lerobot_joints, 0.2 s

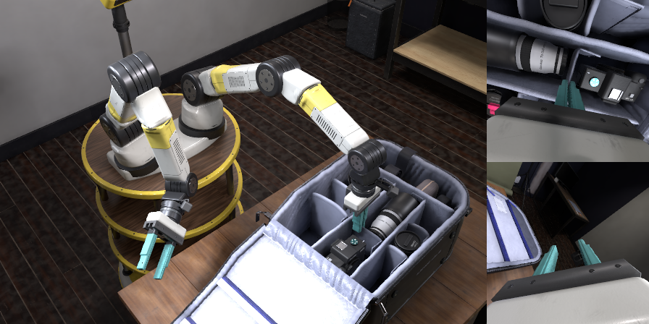R joints -2 32 -4 140 55 -76 111, 552 -367 241, 55 -79 -28, -29 -49 82, 50. L joints 1 55 -1 54 -9 68 8, 779 188 191, 4 0 -100, 12 -99 0, 5. Camera 1351 -655 1333, -59 45 -67, 63 77 -4
{"right_j1.pos": -1.8, "right_j2.pos": 32.3, "right_j3.pos": -4.3, "right_j4.pos": 140.4, "right_j5.pos": 55.3, "right_j6.pos": -75.5, "right_j7.pos": 111.3, "right_grip.pos": 45, "left_j1.pos": 0.7, "left_j2.pos": 55.2, "left_j3.pos": -1.1, "left_j4.pos": 54.2, "left_j5.pos": -9.1, "left_j6.pos": 68.3, "left_j7.pos": 8.3, "left_grip.pos": 5}

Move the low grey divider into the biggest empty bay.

{"right_j1.pos": -1.8, "right_j2.pos": 32.3, "right_j3.pos": -4.3, "right_j4.pos": 140.5, "right_j5.pos": 55.3, "right_j6.pos": -75.5, "right_j7.pos": 111.3, "right_grip.pos": 45, "left_j1.pos": 0.6, "left_j2.pos": 54.7, "left_j3.pos": -1.0, "left_j4.pos": 53.4, "left_j5.pos": -9.0, "left_j6.pos": 69.6, "left_j7.pos": 8.0, "left_grip.pos": 0}
